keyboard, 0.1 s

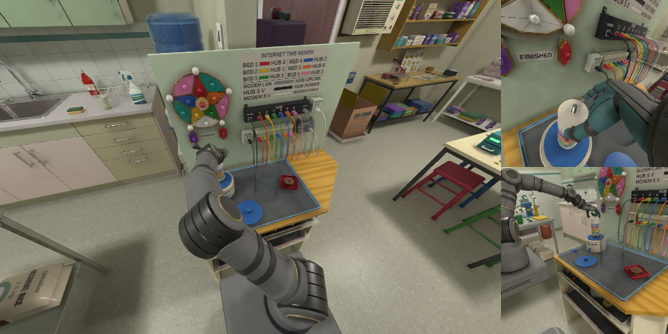R -152 514 583, -40 85 35, 67 0 75, 44, tips 13 0 104, 13 78 105, 6 36 62. Base. Head -18 44. Camera 766, 0 69 72, 100 0 0

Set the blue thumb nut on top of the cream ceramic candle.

> d2 r6 s9 q2 l1 x9
